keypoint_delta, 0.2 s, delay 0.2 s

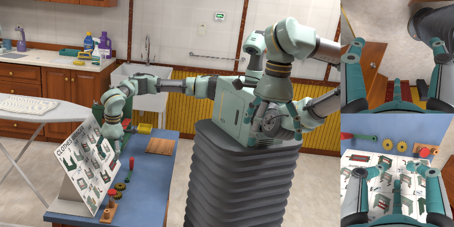R -187 650 1204, 0 100 1, -48 1 -88, 46, tips 0 -31 146, 27 16 146, -27 16 146. L 272 312 766, 0 100 0, -37 0 93, 142, tips 0 82 147, 71 -41 147, -71 -41 147. Base. Camera 840, 3 35 94, 100 -9 0

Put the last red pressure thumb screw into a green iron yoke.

R521556406499500502498498493t500500500i500500500m500501500 L500500499 B500500500
